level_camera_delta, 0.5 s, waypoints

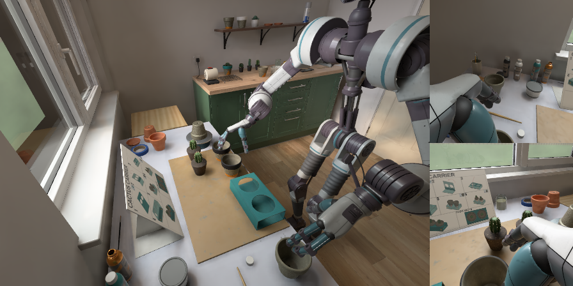R 69 610 871, -15 85 -51, -96 0 29, 119, tips 21 -14 152, 30 130 154, 6 130 154. L 233 534 355, -44 82 36, 62 0 78, 119, tips 21 14 152, 30 -129 154, 6 -131 154. Base. Camera 760, -3 55 84, 100 5 0

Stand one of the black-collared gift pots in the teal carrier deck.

R489549469500500500499t500500500i500499500m501500500 L500500500500500500499t500500500i500500500m500500500 B500500500
